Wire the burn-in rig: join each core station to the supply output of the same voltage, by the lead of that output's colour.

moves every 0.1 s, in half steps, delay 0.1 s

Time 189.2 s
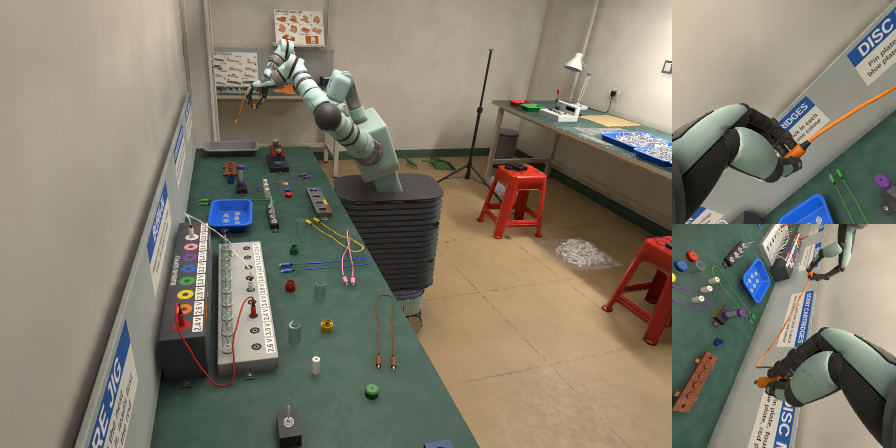C526 R420594750451587508484500401003t513528604i520543606m505546605e459600821 L425595676471596496593529524007t513471604i520451605m506451605e497590623

B503537509
B503541510
B503545511
B503549511
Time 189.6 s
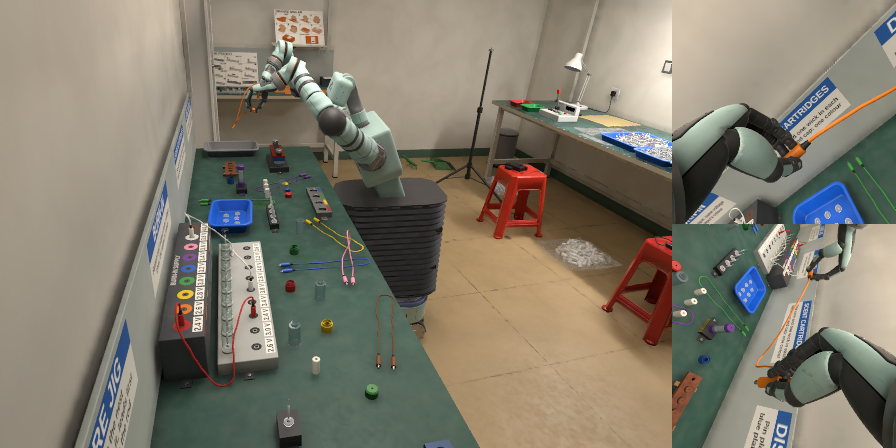C526 R421593729450587506487500401003t513528604i520543606m505546605e457600800 L427594655471596495592529526007t513471604i520451605m506451605e501590603

B503552512
B503555513
B504558514
B504561515
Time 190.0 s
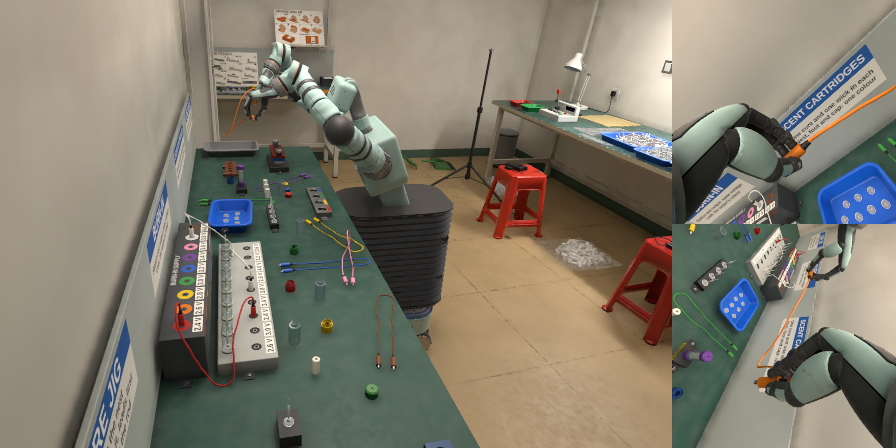C526 R423593699450586505490500400003t513528604i520543606m505546605e456600772 L432594626471596494591529530007t513471604i520451605m506451605e508590576

B504563515
B504565516
B504567516
B504569516
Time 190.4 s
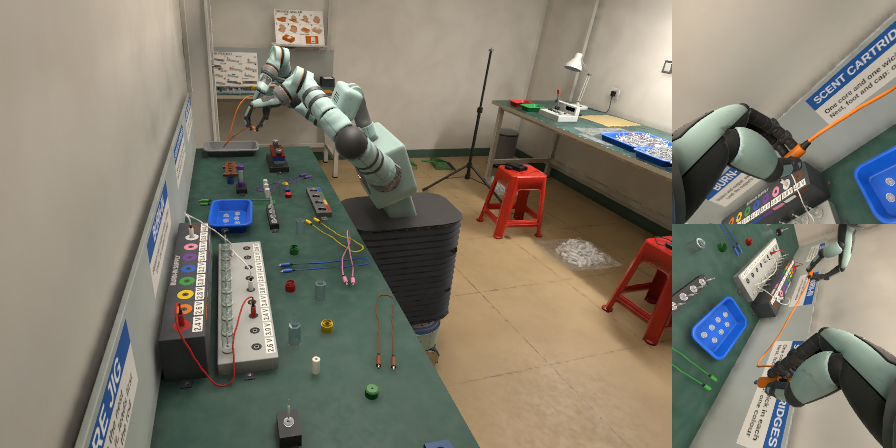C526 R426593664450587502495500400003t513528604i520543606m505546605e456600737 L439594592471596493589529534007t513471604i520451605m506451605e517590545

B504571517
B505572518
B505573517
B504573517
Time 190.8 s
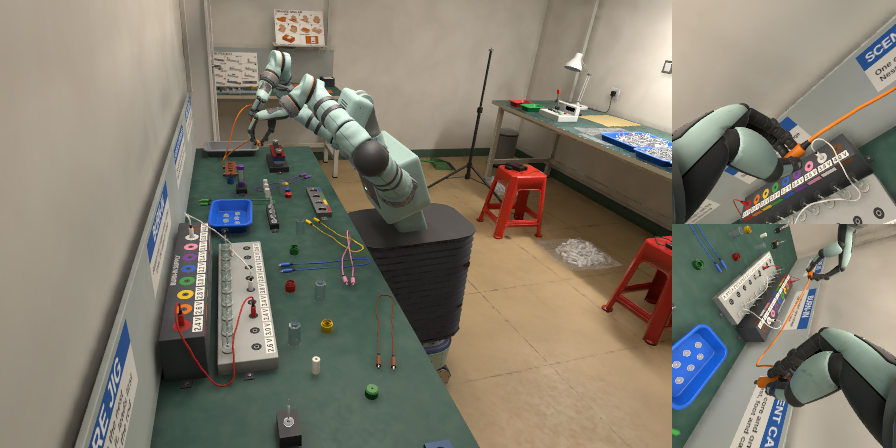C526 R432593625450586500500500400003t513528604i520543606m505546605e458600700 L449594553472596492587529539007t513471604i520451605m506451605e529590511

B504574518
B505574518
B505573517
B504573517
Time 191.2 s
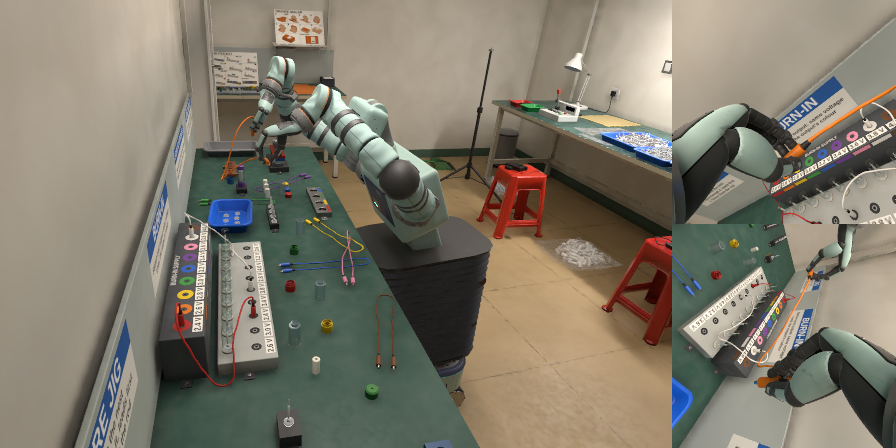C526 R440593585450586497506500400003t513528604i520543606m505546605e462600661 L461594515472596490585529543007t513471604i520451605m506451605e543590477

B504572517
B504571517
B504569517
B504567516
